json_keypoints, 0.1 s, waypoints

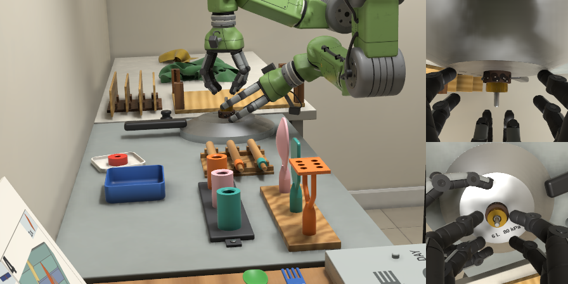R 417 -33 914, 0 0 -100, 100 -4 0, 30, tips 19 -23 147, 18 23 147, -18 23 146, -18 -23 146. L 389 -33 867, 86 -7 -51, 8 100 0, 98, tips 19 57 147, 18 -57 147, -18 -57 147, -18 57 147. Base. Camera -9 1637 1236, 26 -93 -26, -97 -26 -4
{"right": {"points": [417.2, -32.8, 1034.4, 392.3, -32.1, 914.4, 442.3, -34.2, 914.4], "thumb": [18.6, -23.2, 146.6], "index": [18.4, 23.0, 146.8], "middle": [-18.4, 23.2, 146.4], "ring": [-18.4, -23.5, 146.4]}, "left": {"points": [286.0, -24.6, 927.8, 393.8, 25.5, 866.6, 384.0, -92.1, 866.9], "thumb": [18.6, 56.7, 146.7], "index": [18.4, -57.3, 146.6], "middle": [-18.4, -56.6, 147.1], "ring": [-18.4, 57.0, 146.8]}, "base": [0.0, 0.0, 0.000]}

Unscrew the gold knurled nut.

{"right": {"points": [417.9, -35.4, 991.2, 403.1, -35.1, 871.2, 432.7, -36.3, 871.2], "thumb": [18.6, -13.0, 146.6], "index": [18.4, 11.6, 146.9], "middle": [-18.4, 13.7, 146.4], "ring": [-18.4, -15.0, 146.4]}, "left": {"points": [286.7, -20.1, 915.5, 392.4, 31.2, 851.1, 383.1, -87.5, 851.5], "thumb": [23.1, 57.7, 146.7], "index": [18.4, -57.0, 146.9], "middle": [-18.4, -56.9, 147.0], "ring": [-18.4, 57.4, 147.0]}, "base": [0.3, 0.0, 0.000]}
